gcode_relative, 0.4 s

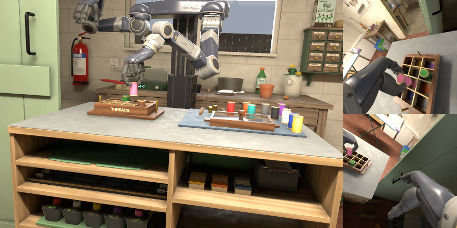R 405 -311 1279, 0 0 -100, 100 0 0, 96, tips 15 -12 123, 21 106 124, 4 106 125, -13 107 122, -28 104 102. L 604 44 1027, 0 0 -100, -82 57 0, 25, tips 15 -26 124, 23 -66 125, 6 -66 126, -10 -43 56, -22 -42 51. Base. Camera 1576 576 1115, -92 -35 -18, -36 93 5

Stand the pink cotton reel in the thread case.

T2 G91 G1 X0.1 Y1.7 Z-26.7 A0.0 B0.0 C0.0 S10.5
